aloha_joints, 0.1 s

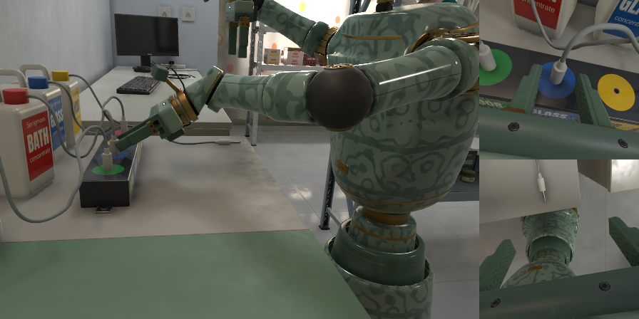R joints 132 40 -88 112 -105 125 -150, 422 -159 245, 0 0 -100, 0 -100 0, 110. L joints 94 26 -92 94 45 -79 103, 702 91 78, 86 -3 -51, -5 -100 -2, 40. Torso joints 233. Camera 655 841 296, -23 -92 -32, -97 23 5
[1.639, 0.456, -1.603, 1.633, 0.789, -1.374, 1.796, 0.36, 2.305, 0.706, -1.537, 1.950, -1.836, 2.190, -2.614, 1.00, 0.233]

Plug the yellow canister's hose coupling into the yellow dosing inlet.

[1.702, 0.463, -1.592, 1.695, 1.014, -1.479, 1.783, 0.36, 2.303, 0.706, -1.538, 1.950, -1.836, 2.189, -2.614, 1.00, 0.233]
